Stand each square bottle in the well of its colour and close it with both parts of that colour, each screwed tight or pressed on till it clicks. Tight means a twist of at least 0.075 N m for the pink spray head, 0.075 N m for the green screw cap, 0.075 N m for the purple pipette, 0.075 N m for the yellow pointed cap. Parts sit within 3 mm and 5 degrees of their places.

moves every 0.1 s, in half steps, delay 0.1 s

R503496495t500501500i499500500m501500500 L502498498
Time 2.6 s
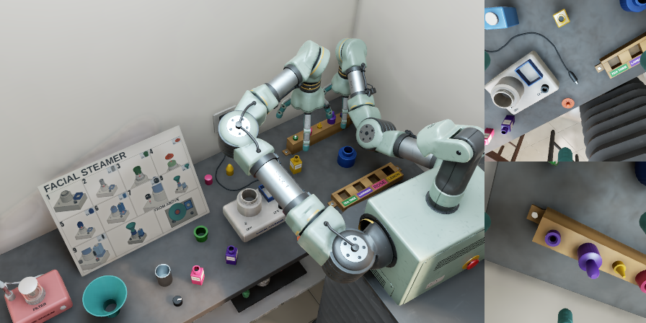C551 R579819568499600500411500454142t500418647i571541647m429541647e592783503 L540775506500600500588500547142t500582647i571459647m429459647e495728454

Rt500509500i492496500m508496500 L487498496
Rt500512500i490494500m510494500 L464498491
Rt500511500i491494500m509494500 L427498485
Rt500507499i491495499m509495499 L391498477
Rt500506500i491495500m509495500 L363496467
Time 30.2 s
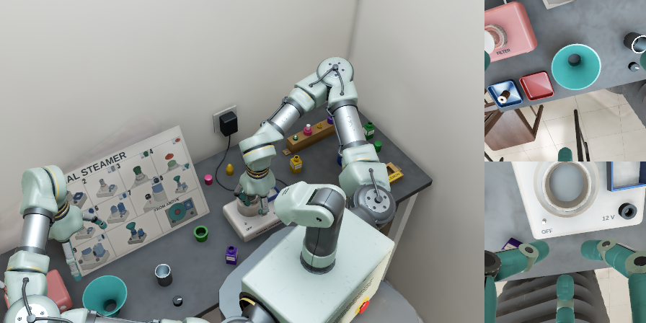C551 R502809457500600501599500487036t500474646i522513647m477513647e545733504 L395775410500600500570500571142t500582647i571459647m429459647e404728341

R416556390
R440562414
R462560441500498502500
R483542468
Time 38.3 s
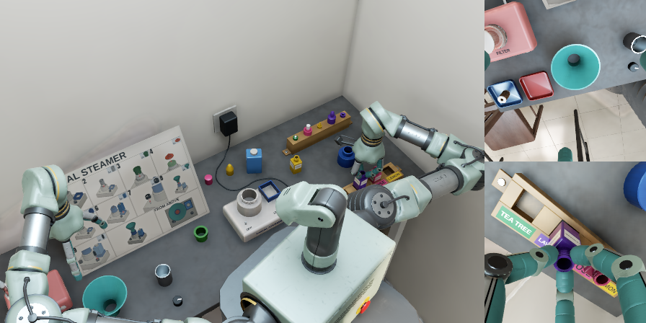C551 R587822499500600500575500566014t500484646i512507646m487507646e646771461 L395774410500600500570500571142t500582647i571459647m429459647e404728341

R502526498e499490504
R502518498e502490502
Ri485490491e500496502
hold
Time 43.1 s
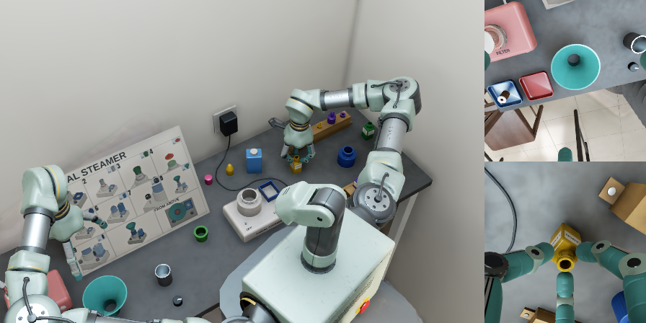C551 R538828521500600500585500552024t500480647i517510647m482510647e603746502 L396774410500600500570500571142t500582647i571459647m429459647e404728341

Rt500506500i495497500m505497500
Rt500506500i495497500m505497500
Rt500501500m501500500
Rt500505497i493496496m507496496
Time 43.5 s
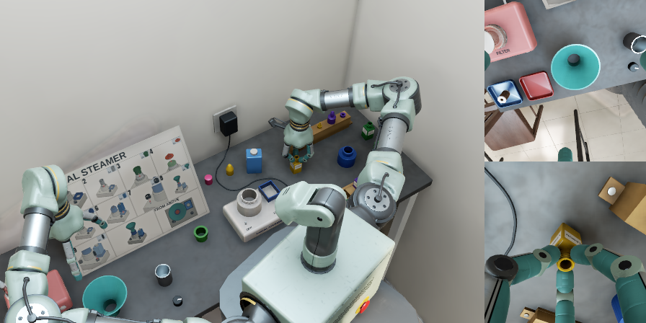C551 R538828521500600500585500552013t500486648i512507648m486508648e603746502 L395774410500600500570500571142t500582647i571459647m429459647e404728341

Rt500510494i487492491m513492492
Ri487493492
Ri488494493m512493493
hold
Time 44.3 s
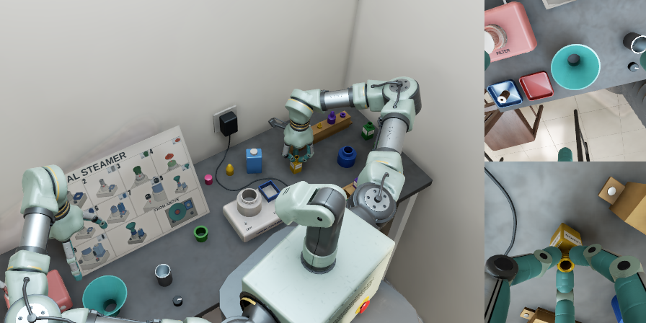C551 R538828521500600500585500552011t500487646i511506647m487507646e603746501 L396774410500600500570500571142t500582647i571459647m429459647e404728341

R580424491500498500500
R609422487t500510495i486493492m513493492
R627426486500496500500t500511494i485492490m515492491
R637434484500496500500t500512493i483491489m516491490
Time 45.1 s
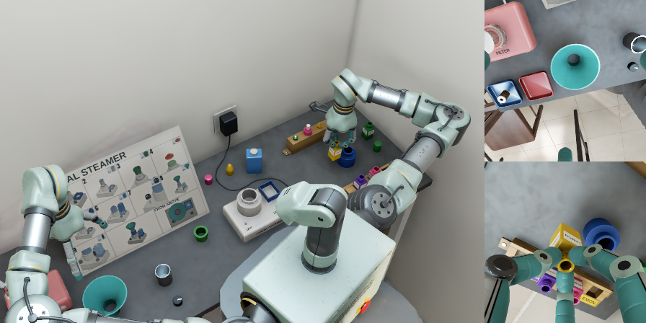C551 R573807518499600501584501554011t500487646i511506646m487507646e635758479 L396774410500600500570500572142t500582647i571459647m429459647e404728341

R653480484
R649500484500496498500
R640520486
R617546487502496498500
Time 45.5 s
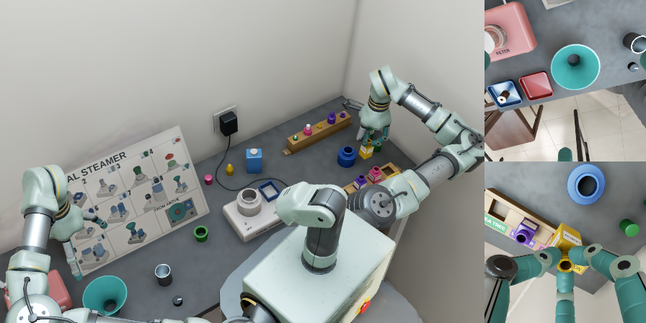C551 R597805516498600500582501557011t500487646i511506646m487507646e646764464 L396774410500600500570500571142t500582647i571459647m429459647e404728341

R591564490502496498500
R559572491
R531568493500498498500
R514546496
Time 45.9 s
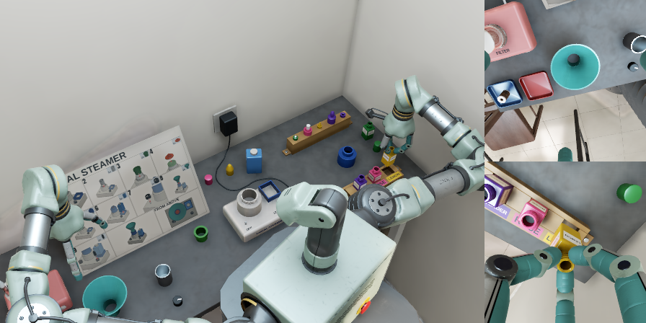C551 R611815515499600500581501558011t500487646i511506646m487507646e650768456 L396774410500600500570500571142t500582647i571459647m429459647e404728341

R504524497i483492490
Rt500511495i485493491m514491492
Rt500508496i488495493m511493494
Ri488495494
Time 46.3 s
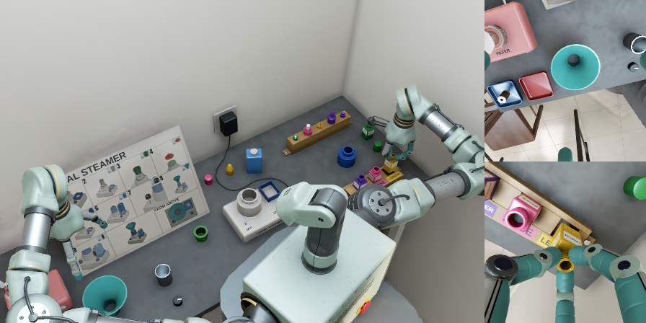C551 R612820515500600500581500558011t500487646i511506646m487507646e650769455 L396774410500600500570500571142t500582647i571459647m429459647e404728341

hold
R499500496
R497508496
R497518496
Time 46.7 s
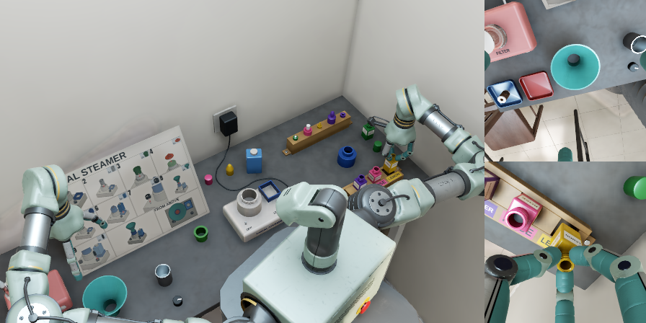C551 R612820515500600500581500558011t500487646i511506647m487507646e650769455 L396774410500600500570500571142t500582647i571459647m429459647e404728341

R497524496e496516501
R499526496e496520499
R499526496
R499520496
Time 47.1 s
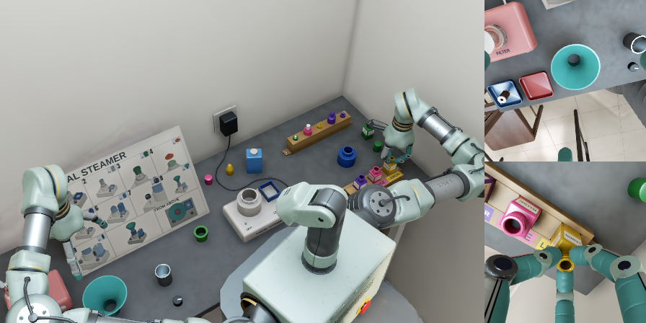C551 R612824515500600500581500558011t500487646i511506647m487507646e649772455 L396774410500600500570500571142t500582647i571459647m429459647e404728341

Rt500510495i486493492m513493493
Rt500511495i484492491m515492492
R502498498t500512494i483492490m516491491
hold
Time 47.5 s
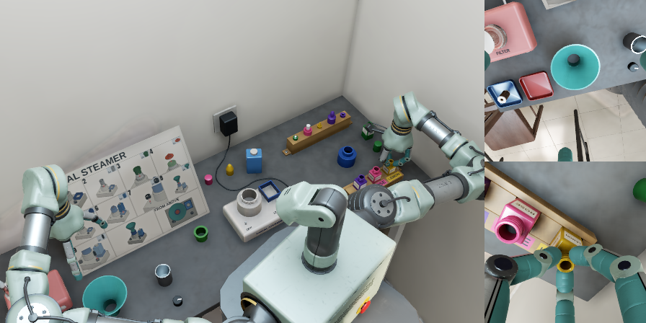C551 R612827515500600500581500558011t500487646i511506646m487507646e649772454 L396774410500600500570500571142t500582647i571459647m429459647e404728341

Rm516491490
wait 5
Rt500506497i491496495m508495496
Rt500501500i499500500m501500500
Rt500498500i501501500m499501500
Rt500497500i502501500m498501500
R502500498t500496499i503502499m497502499
Rt500493500i507504500m493504500
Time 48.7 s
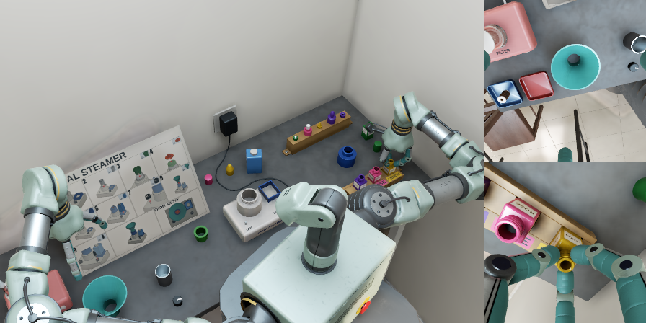C551 R612827515500600500581500558016t500484646i513508647m485508646e649772454 L396774410500600500570500571142t500582647i571459647m429459647e404728341

Rm495503500
Rt500496500
R499496496t500498500
hold
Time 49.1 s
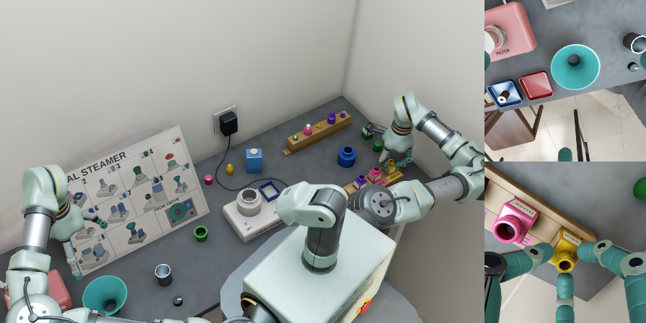C551 R612827515500600500581500558029t500478646i520511647m480511646e649772454 L396774410500600500570500571142t500582647i571459647m429459647e404728341

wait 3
R500478498t500497500i503502499m497502500
R498460502
R494446523502496498500i502501500m498501500
R487446549502492498500e480464554
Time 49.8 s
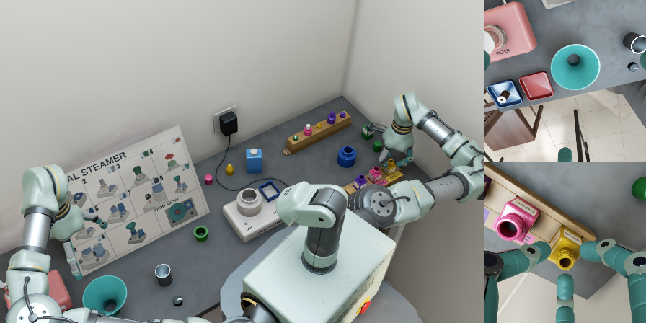C551 R612824515500600500581500558035t500475646i522513646m478513646e649770455 L396774410500600500570500571142t500582647i571459647m429459647e404728341

R481456584500488498500e462464581
R475468611500484500500
R470482630500482500500
R469494637502480500500
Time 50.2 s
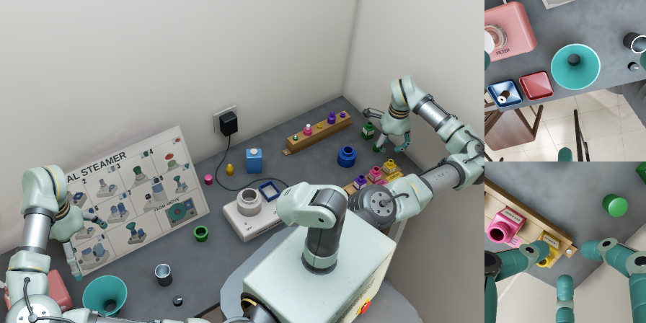C551 R609817528500600500577500564036t500474646i522513647m478513646e642763469 L396774410500600500570500572142t500582647i571459647m429459647e404728341

R471506634502480498500
R473512626504482497500
R479520600504486499500
R485524571504490499500
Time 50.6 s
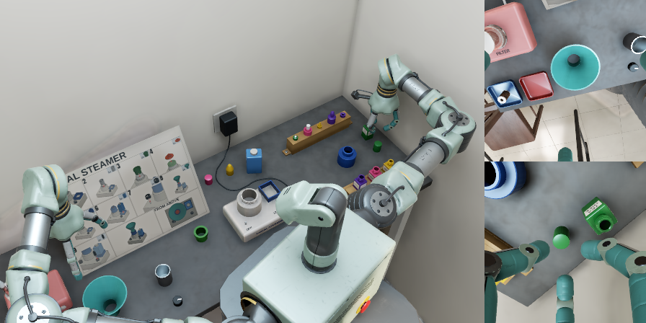C551 R604819550501600500570500571036t500474646i522513647m478513646e628753486 L396774410500600500570500571142t500582647i571459647m429459647e404728341

R492520540
hold
R501502504
hold
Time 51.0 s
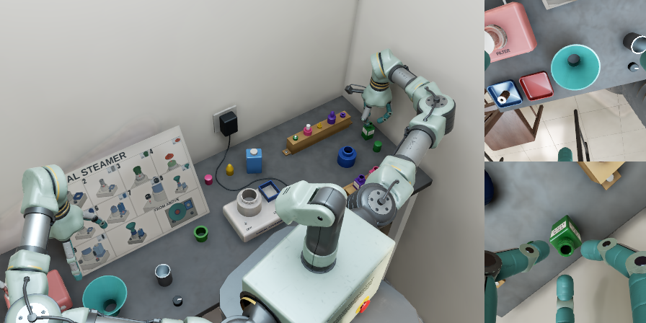C551 R602823558501600501568499574036t500474646i522513647m478513646e623751490 L396774410500600500570500571142t500582647i571459647m429459647e404728341

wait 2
R499496496
hold
R499494494
hold
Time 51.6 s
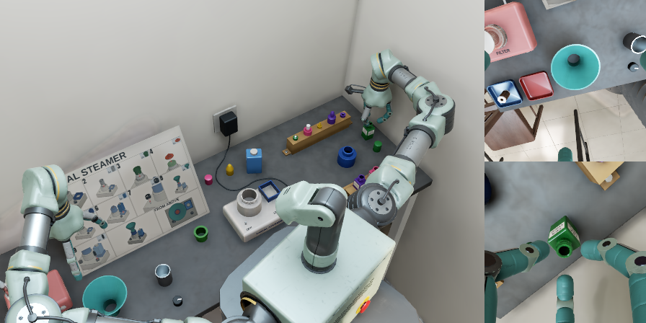C551 R603823558501600501568499574036t500474646i522513647m478513646e623751490 L396774410500600500570500572142t500582647i571459647m429459647e404728341

hold
hold
R497506496
R497518496
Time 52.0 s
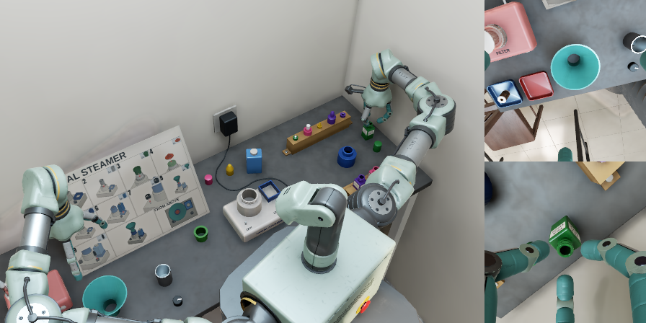C551 R602823557501600501568499574036t500474646i522513647m478513646e623751490 L396774410500600500570500571142t500582647i571459647m429459647e404728341

R497526496498500500500
R499528496
R500518498
hold
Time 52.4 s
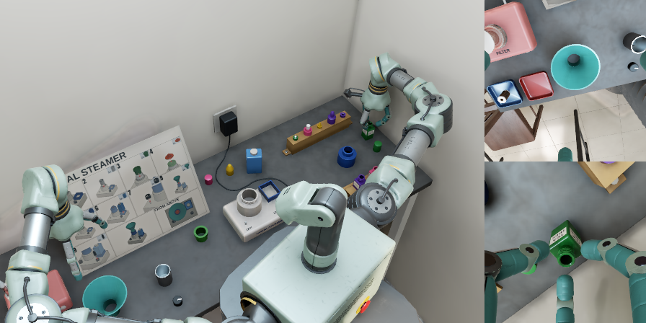C551 R602827557501600500567500574036t500474646i522513647m478513646e622751491 L396774410500600500570500571142t500582647i571459647m429459647e404728341

R499500496
Rt500504500i496498500m503498500
Rt500505500m504498500
Ri496498500
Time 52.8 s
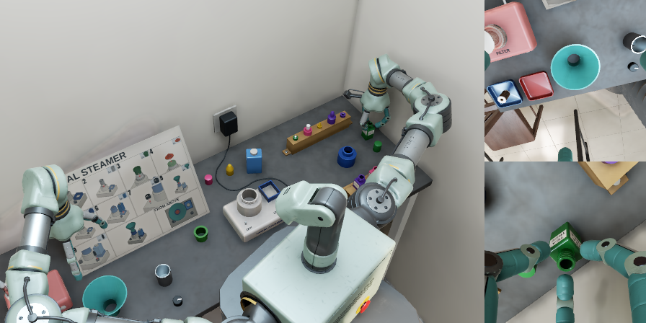C551 R602828557501600500568500574030t500478646i520512647m480512646e621751491 L396774410500600500570500571142t500582647i571459647m429459647e404728341

Rt500505500i496497500m504498500
Rt500504500i496497500m504498500
Rt500505500i496497500m504498500
Rt500505500i495498500m504498500
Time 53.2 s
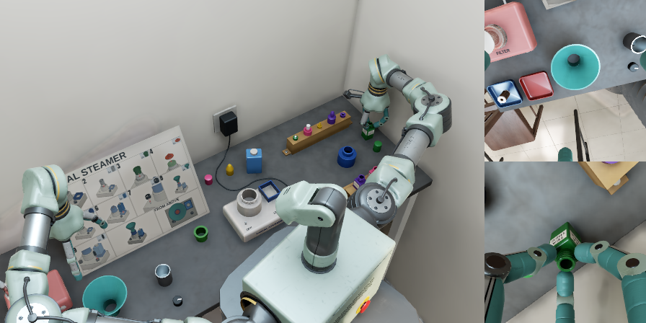C551 R602828557501600500568500574020t500483646i516509647m484509646e621751491 L396774410500600500570500571142t500582647i571459647m429459647e404728341

Rt500505500i495498500m504498500
Rt500505500i495497500m504498500
Rt500502499i496498498m503498498
Rt500506496i490494494m510494494
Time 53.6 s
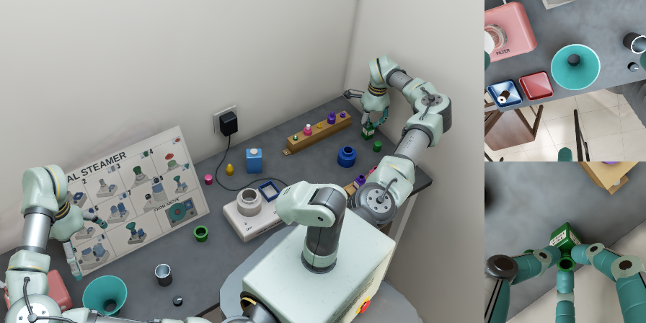C551 R602828557501600500568500574014t500486647i513508648m486508647e621751491 L396774410500600500570500571142t500582647i571459647m429459647e404728341

Rt500511493i484491489m515491490
Rt500512493i484491489m516491490
Ri484492490m515492491
hold
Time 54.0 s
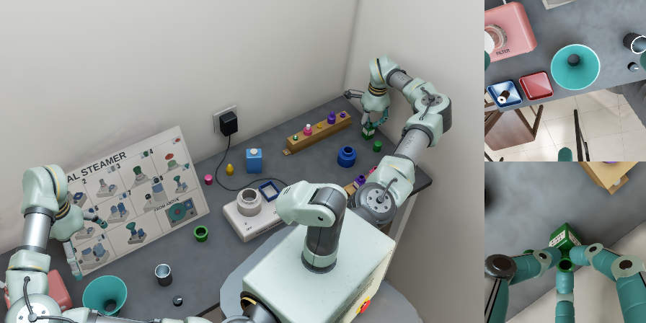C551 R602828557501600500568500574012t500487646i512506646m487507646e621751491 L396774410500600500570500571142t500582647i571459647m429459647e404728341

hold
Ri485492491
R499492496
R498474490502502500500
R493450479
R477424447502500502500
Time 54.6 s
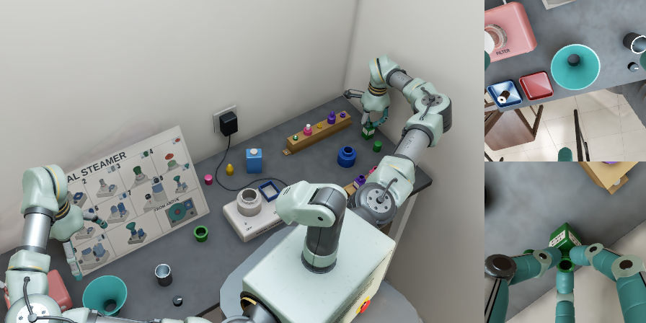C551 R602827557501600500568499574012t500487646i512506646m487508646e622751491 L396774410500600500570500571142t500582647i571459647m429459647e404728341

R462410415500498502500
R451408384500496500500
R444414367
R441426356498496500500
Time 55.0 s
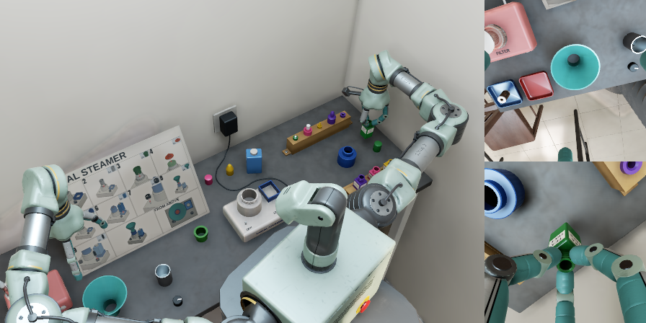C551 R597815547500600501567499574012t500487646i512506646m487508646e631755483 L396774410500600500570500571142t500582647i571459647m429459647e404728341

R436438350498496500500
R435454344e525522468
R433468343498496500500
R435490344498496500500
